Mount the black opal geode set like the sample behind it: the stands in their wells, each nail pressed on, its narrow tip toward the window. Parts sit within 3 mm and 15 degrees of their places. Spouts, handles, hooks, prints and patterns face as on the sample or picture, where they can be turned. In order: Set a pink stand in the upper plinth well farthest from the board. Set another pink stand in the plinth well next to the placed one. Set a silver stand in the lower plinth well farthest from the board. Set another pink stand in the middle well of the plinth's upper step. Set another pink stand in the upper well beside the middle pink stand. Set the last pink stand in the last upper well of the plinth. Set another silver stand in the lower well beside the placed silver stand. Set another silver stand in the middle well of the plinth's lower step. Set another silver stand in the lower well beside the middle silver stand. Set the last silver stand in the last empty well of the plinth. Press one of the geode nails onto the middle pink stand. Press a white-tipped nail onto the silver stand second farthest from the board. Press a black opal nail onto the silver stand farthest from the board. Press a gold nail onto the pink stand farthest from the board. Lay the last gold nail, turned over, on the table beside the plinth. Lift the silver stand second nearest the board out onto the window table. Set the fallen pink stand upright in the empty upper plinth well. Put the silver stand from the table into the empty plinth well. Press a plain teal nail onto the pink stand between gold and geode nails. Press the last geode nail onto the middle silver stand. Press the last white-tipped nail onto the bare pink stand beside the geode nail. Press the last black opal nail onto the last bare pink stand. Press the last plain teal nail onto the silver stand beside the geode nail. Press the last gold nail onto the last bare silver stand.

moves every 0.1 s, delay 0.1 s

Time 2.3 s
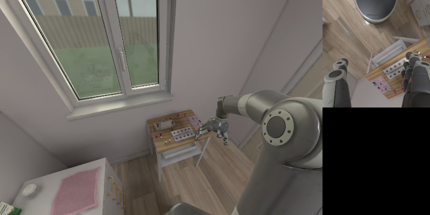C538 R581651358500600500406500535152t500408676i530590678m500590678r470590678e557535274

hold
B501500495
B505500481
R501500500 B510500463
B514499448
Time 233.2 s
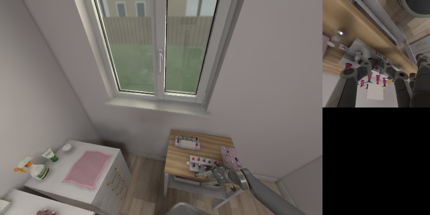C538 R589715332481586547411505454000t500487676i530611668m500510678r470610668e639626212

R499502497499506500500
R499502497499504500500
R499502498500502500500
R500502498500501500500
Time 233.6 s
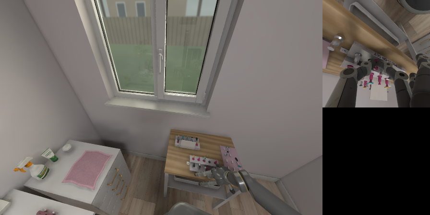C538 R589715331484586548409505460000t500487676i530611668m500510678r470610668e638627211

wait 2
Rm500497499
Rt500502499m500499499
R500501499t500499500m500501500
Rt500498500m500502500
R499500499t500497500m500503500
R499499500t500496500m500504500
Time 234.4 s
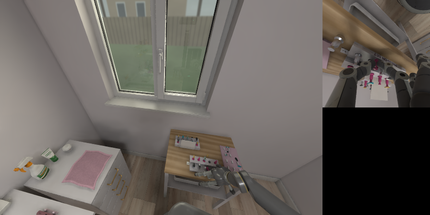C538 R589715330484586548408505460003t500485676i530611668m500512678r470610668e638627211

R499498502t500490499i500505496m500510500r500505496
R499497503t500492499i500509493m500508500r500509493
R499496503t500494500i500511492r500511492
R498497502t500498500i500509494m500502500r500509493e500502504
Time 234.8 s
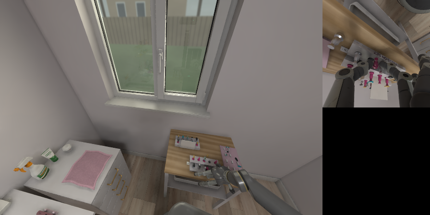C538 R588713332484586548408505460019t500478676i530619662m500520678r470618662e639626212

R498498501i500505496r500506495
Ri500502498
Ri500502498r500504496
Ri500504496
Ri500504496
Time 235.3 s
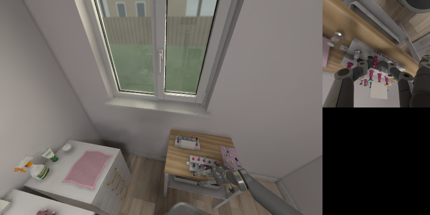C538 R588713332484586548408505460020t500477676i530622660m500521678r470620661e639627212

Rr500503497
Ri500504496
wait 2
R500494501497501499500r500503497
R500488501494501497500
R500482502490501496500
R499479503486501495500r500503497e506464543
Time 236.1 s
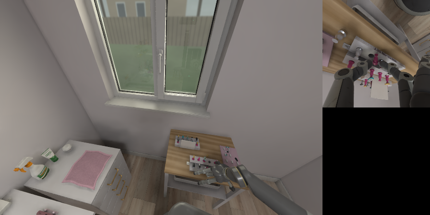C538 R588708332488591541408505461020t500477676i530622660m500521678r470619662e640618220

R498484506484501494500
R497491508483502494500r500503497
R498496507486502495500r500503497
R499498505490501496500r500503497
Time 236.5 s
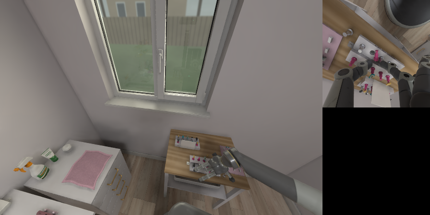C538 R588704334496598519408504462020t500477676i530622660m500521678r470617664e641605242

R500499502495500498500
Rr500505496
Rr500506495
hold
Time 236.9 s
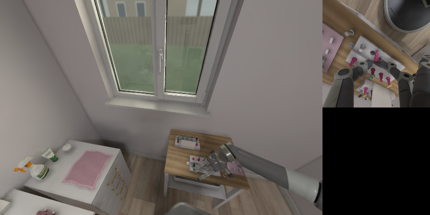C538 R587703335498599514408504462020t500477676i530622660m500521678r470618663e640603247

Rr500505496
Rt500490504m500510503r500505496
Rt500467508m500533507r500505496
Rt500444504m500553504r500503497
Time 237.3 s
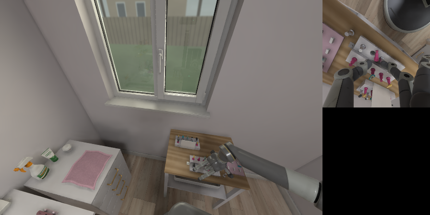C538 R587703335498599514408504462039t500469680i530622660m500531682r470622659e640603247

Rt500443498m500557497
Rt500454492m500542493
hold
Rm500509497
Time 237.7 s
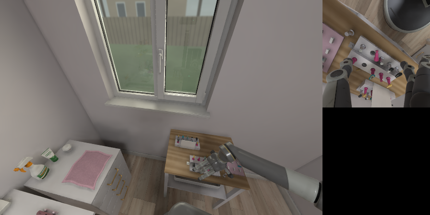C538 R587703335498599515408504462152t500410677i530622660m500589678r470624657e640603247

hold
Rt500503500i500503497m500496500
Rt500512500m500488500
Rm500488500
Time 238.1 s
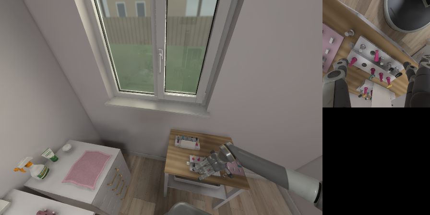C538 R587703335498599515408504462150t500412677i530621660m500585679r470624657e640603247

Rt500510499m500489499
Rt500508499m500489499
Rt500507500m500489500
Rt500506500m500488500
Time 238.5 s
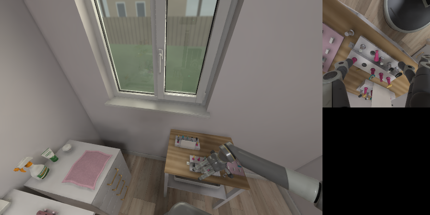C538 R587703335498599515408504462121t500425676i530621660m500569678r470624657e640603247

Rt500507500m500487501
Rt500507499m500488500
Rt500508499m500488500
Rt500508500m500489500
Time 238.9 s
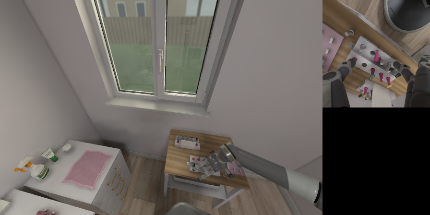C538 R587703335498599515408504462098t500433676i530621660m500554678r470624657e640603247

Rt500509500m500488496
Rt500510500m500488491
Rt500510500m500488485
Rt500510500m500488486
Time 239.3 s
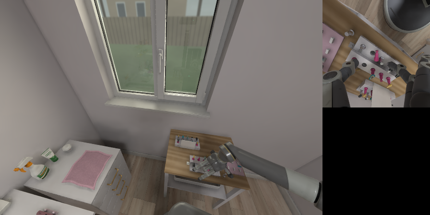C538 R587703335498599515408504462075t500441676i530621660m500540670r470624657e640603247

Rt500510500m500489491
Rt500510496m500489496
Rt500512490m500491499
Rt500512485m500494499
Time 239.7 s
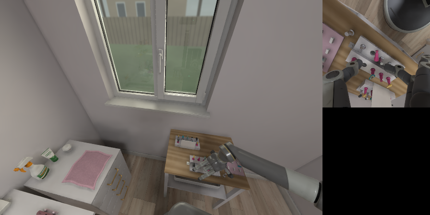C538 R587703335498599515408504462046t500456671i530621660m500526661r470624657e640603247

Rt500512485m500494499
Rt500510490
Rt500508495m500497500
Rt500506499
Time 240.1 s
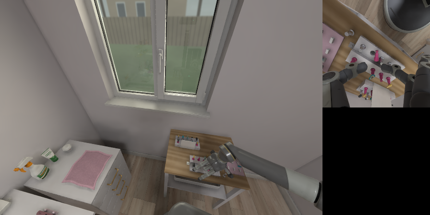C538 R587703335498599515408504462031t500467657i530621660m500521660r470624657e640603247

Rt500505500
Rt500506501
Rt500503500m500497499
Rt500507498i500501499m500489495r500495504
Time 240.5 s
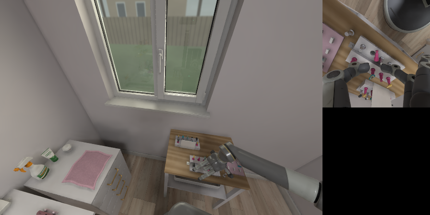C538 R587703335498599515408504462023t500473658i530621660m500520660r470624657e640603247

Rt500501500i500504496m500498500r500501500
Rt500506498i500502498m500493497r500497503
Rt500501501i500505496m500506503r500503498
hold
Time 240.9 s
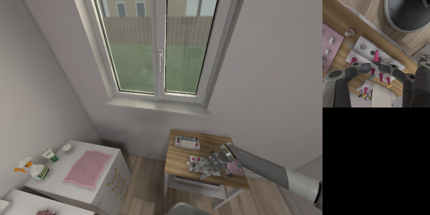C538 R587703335498599515408504462014t500477657i530620662m500514658r470623659e640603247

R500501500
Ri500504496
R500501500
R500501500
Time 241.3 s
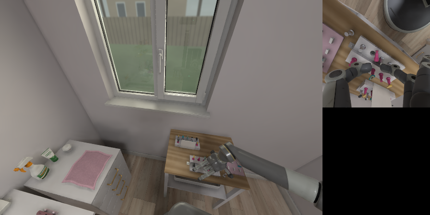C538 R588704335498599514408504462020t500477658i530622660m500520660r470624658e641603247

R500502500i500504496
R500502500
R500502500
hold
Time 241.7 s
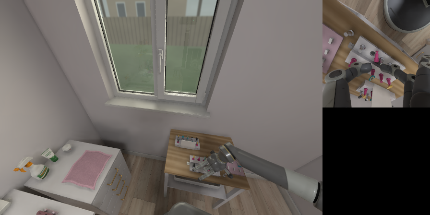C538 R588705335498599514408504462020t500477658i530622660m500520660r470624658e641604247

R500502500
R500502500
R499502500
R499502500
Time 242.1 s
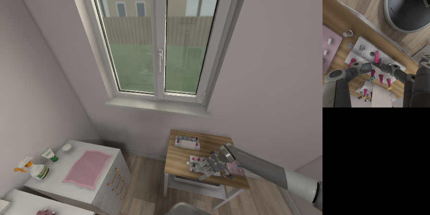C538 R587706335498599515408504462020t500477658i530622660m500520660r470624658e641604247

R500502500
R500502500
R500503500
R500503500
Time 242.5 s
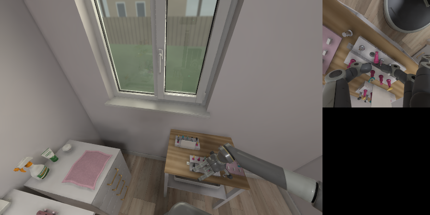C538 R587707335498599515408504462020t500477658i530622660m500520660r470624658e641604248

R500502500e501505500
R500502500
R500503500
R500503500
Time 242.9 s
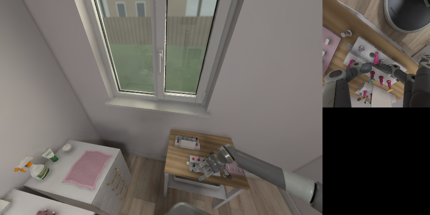C538 R587708335498599514408504462020t500477658i530622660m500520660r470624658e641606248

R500502500
R500502500
R500503500
R500503500
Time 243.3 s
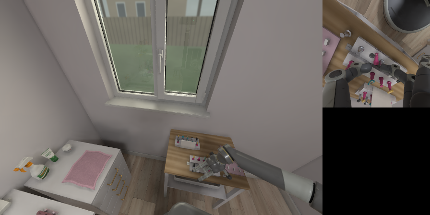C538 R587709335498599515408504462020t500477658i530622660m500520660r470624658e641607248

R500502500
R500502500
R500502500
R500502499
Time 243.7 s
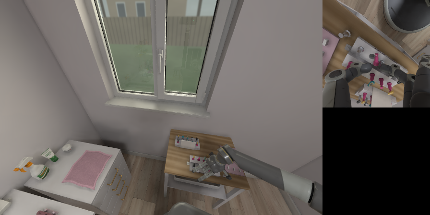C538 R587710335498599515408504462020t500477658i530622660m500520660r470624658e641607248

R500502499
R500502500
R500502500
R500502500
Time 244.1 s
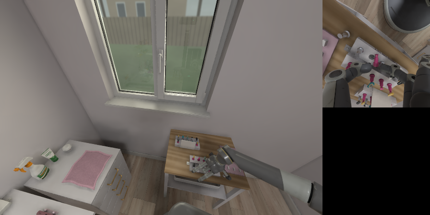C538 R587711335498599514408504462020t500477658i530622660m500520660r470624658e641608248

R499502500
R499502500
R500502500
hold
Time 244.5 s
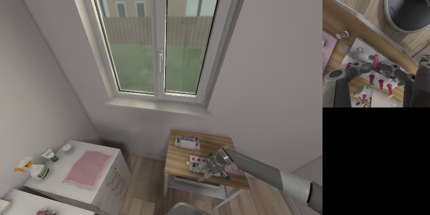C538 R587712335498599514408504462020t500477658i530622660m500520660r470624658e641608249

R500501500
hold
hold
R500501500
hold
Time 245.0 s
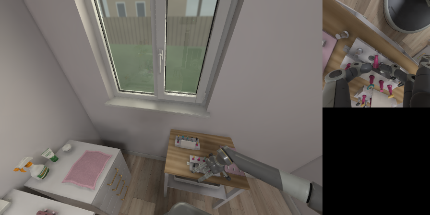C538 R587712335498599515408504462020t500477658i530622660m500520660r470624658e641608249

hold
hold
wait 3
R500503500497502500500
R499507501496503500500
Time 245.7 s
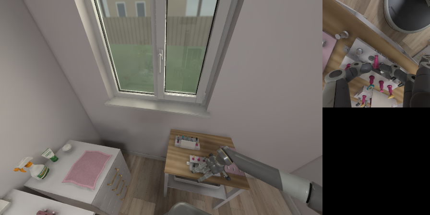C538 R587713335498599513407503463020t500477658i530622660m500520660r470624658e641608250

R500512501497502500500e500509510
R501514500
R500512500
R499509500
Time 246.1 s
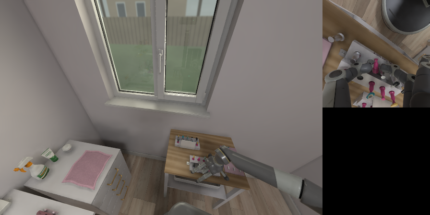C538 R587719335498599510407502465020t500477658i530622660m500520660r470624658e642612253

R500506500
R501503500
R501502500
hold
Rm500501501
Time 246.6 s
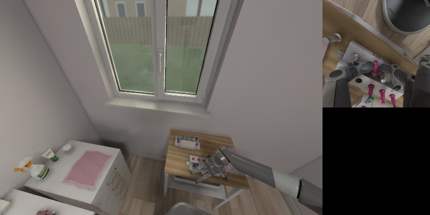C538 R587720335498599511406502465020t500477658i530622660m500520659r470624658e642612254

hold
Rt500504500i500503497m500497501
Rt500505500m500496501
hold
Rt500504500m500496501
Rt500503500m500496501
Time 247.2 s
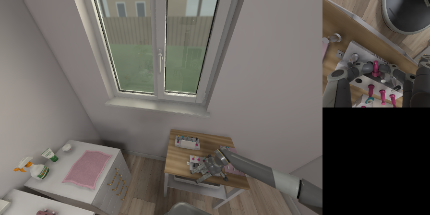C538 R587720335498599510407502465010t500482658i530621661m500515659r470624658e642612254

Rt500503500m500496501
Rt500500499m500499499
Rt500503497i500501499m500495497r500497502
Rt500505496i500496503m500491495r500493506
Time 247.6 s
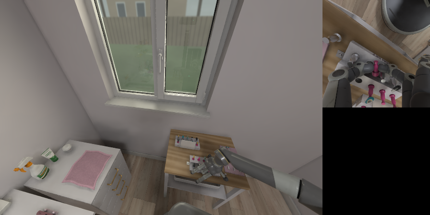C538 R587720335498599510407502465008t500482657i530620661m500514659r470621660e642612254

R500501500i500493505r500490508
Rt500506497i500493505m500490496r500492506
Ri500496503r500494504
Rt500507497i500499501r500497502
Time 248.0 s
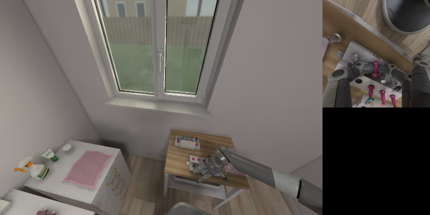C538 R587720335498599510407502465007t500483657i530608670m500513658r470609670e642612254

hold
Rr500501499
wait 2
R500500500
R500498500
R500495500
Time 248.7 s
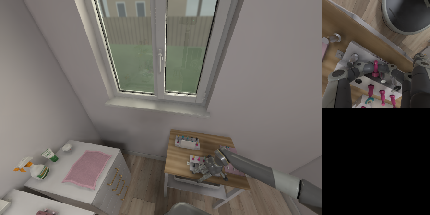C538 R587720334498599510407502464006t500483657i530609670m500513659r470605672e642612253

R500492501
R500489501
R500487500e500495495
R500485499
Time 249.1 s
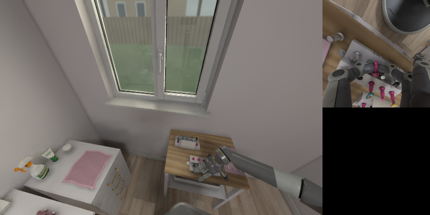C538 R587716335498599510407502464006t500483657i530609670m500513659r470603673e641610252

R500485500
R500487500
R500490500
R500495500
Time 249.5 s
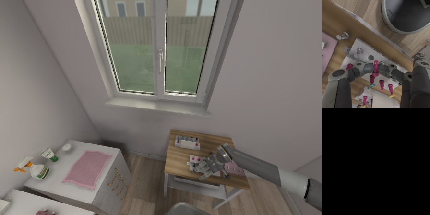C538 R587710335498599511407502464006t500483657i530609670m500513659r470603673e641606251

hold
hold
hold
hold
Re498490502
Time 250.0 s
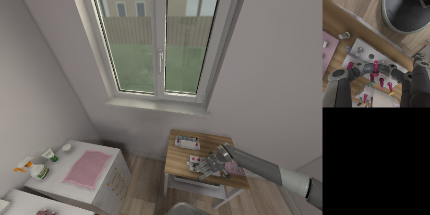C538 R587709335498599510407502465006t500483657i530609670m500513659r470603673e641605251

Re494477507
Re492471508
Re490471510
Re489471510
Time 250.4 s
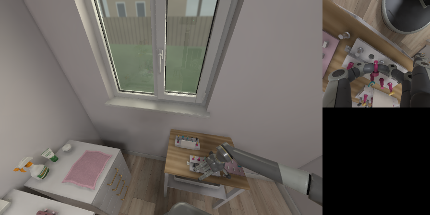C538 R587709335498599510407502465006t500483657i530609670m500513659r470603673e637595255

Re488473510
Re486473511
Re485473511
Re485474511
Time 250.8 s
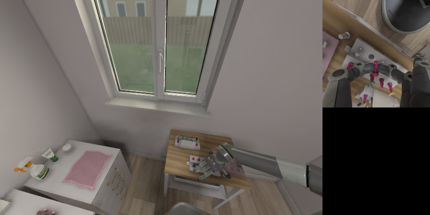C538 R587709335498599510407502465006t500483657i530609670m500513659r470603673e631582260

Re484476512
Re484477512
Re483478512
Re482479512
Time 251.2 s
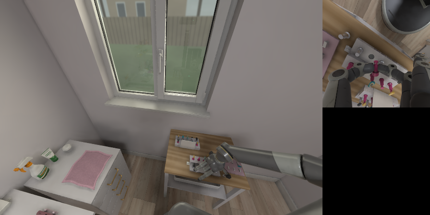C538 R587709335498599511407502465006t500483657i530609670m500513659r470603673e624572265

Re482481512
R500497500e482481510
R500490500499502501500e482482505
R500486501496506501500e489488500
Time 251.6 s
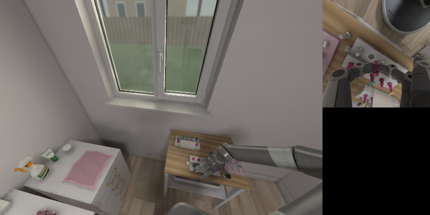C538 R587707335498599510406501466006t500483657i530609670m500513659r470603673e616564269

R501487502491514501500e496499505
R501491503486521503500
R501495504483527506500
R501499504481530507500
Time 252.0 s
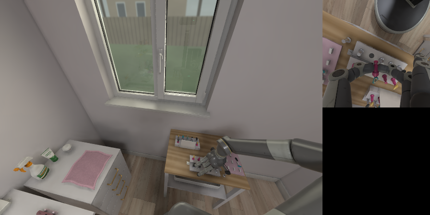C538 R588703335495600496401495489006t500483657i530609670m500513659r470603673e616566273

R502501504482531509500
R502501505483532511500
R504501506485532513500e520531503
R505502510487532514500e523534497
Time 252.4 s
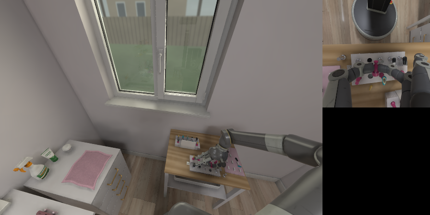C538 R588703337473594477409484539006t500483657i530609670m500513659r470603673e622577278

R506502514489532515500
R506502518491532516500
R507501523493531516500
R508501526494530516500
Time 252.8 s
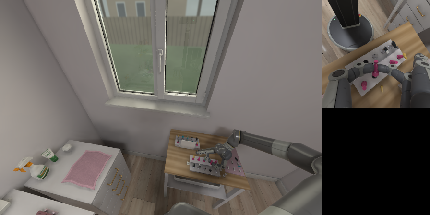C538 R590703344443580483444476579006t500483657i530609670m500513659r470603673e631592275

R508502530496529515500
R509502533498528514500
R508501535499528514500
R508502537500528514500
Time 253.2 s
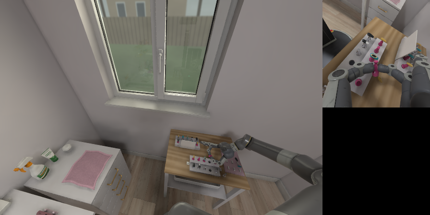C538 R593703358424564508489475596006t500483657i530609670m500513659r470603673e637606271

R508502537501528514500e511533481
R508501537502528513500e510533478
R506501536503528513500
R505503536504528513500
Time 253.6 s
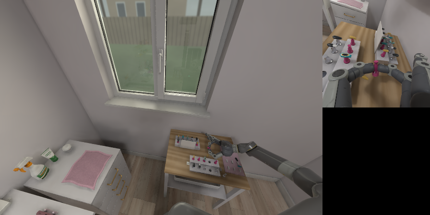C538 R597703378423545545539478589006t500483657i530609670m500513659r470603673e640619263

R505508534505527511500
R505515529505523509500
R502527520504516506500
R501532511502510503500
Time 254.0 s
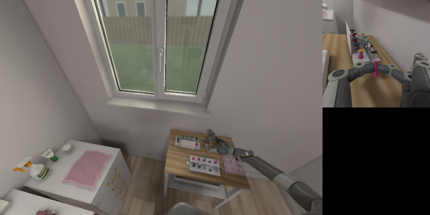C538 R599708390435533569567481572006t500483657i530609670m500513659r470603674e641637257

R499524504
R499512501
hold
hold
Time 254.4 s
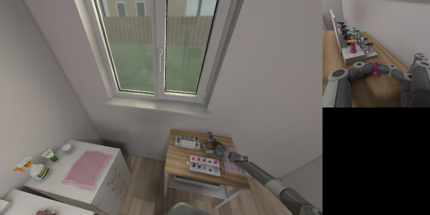C538 R599717392439531573571481568006t500483657i530609670m500513659r470603674e640644257

hold
hold
R500501500
R500503500501500500500
R500503500
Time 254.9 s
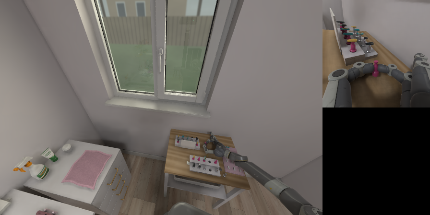C538 R599717392439531573571481568006t500483657i530609670m500513659r470603674e640645257

R500502500
hold
hold
Rt500504497i500499501m500493497r500505497
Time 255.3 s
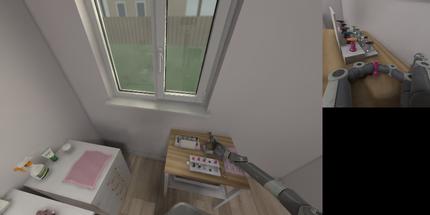C538 R599717392439530573571481568006t500483657i530609670m500513659r470603674e640645257

Rt500503498m500495498
R501501500t500502499m500497499
R502502499i500502499m500498499r500504497
R502502499t500502499i500504497r500504497
